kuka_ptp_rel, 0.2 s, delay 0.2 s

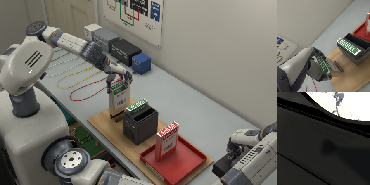R joints 95 69 -66 64 119 -115 -78, 477 -488 255, -1 0 -100, 0 100 0, 11, tips 15 31 124, 22 57 125, 4 58 125, -13 57 122, -28 54 109. L joints 105 45 -87 126 73 -84 73, 475 106 189, -3 1 -100, -99 17 3, 75, tips 15 -4 125, 21 -74 125, 2 -114 123, -13 -111 120, -27 -91 108. Torso joints 549. Base. Camera -154 -748 998, 52 59 -62, 76 -65 1

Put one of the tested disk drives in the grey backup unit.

R: PTP_REL {A1 -0.03, A2 0.04, A3 0.00, A4 -0.01, A5 0.01, A6 0.01, A7 -0.06}
R: GRIP(0.0)
L: PTP_REL {A1 4.04, A2 -2.39, A3 2.55, A4 -4.43, A5 4.97, A6 -3.02, A7 -2.10}
L: GRIP(60.1)
